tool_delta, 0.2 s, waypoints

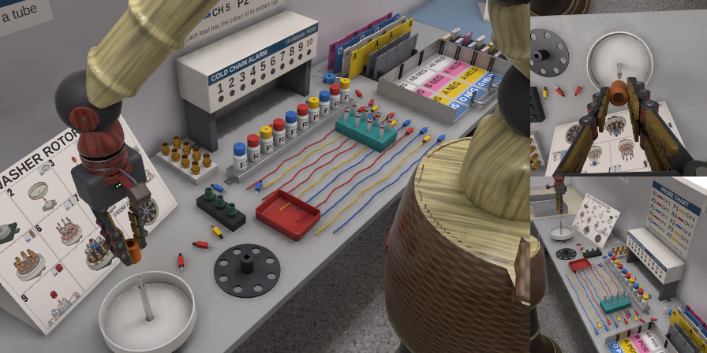R -227 626 555, 1 100 1, -68 1 -73, 25. Base. Camera 871, 0 65 76, 100 0 0

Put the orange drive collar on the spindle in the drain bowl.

R499503506499500500492 B500500500
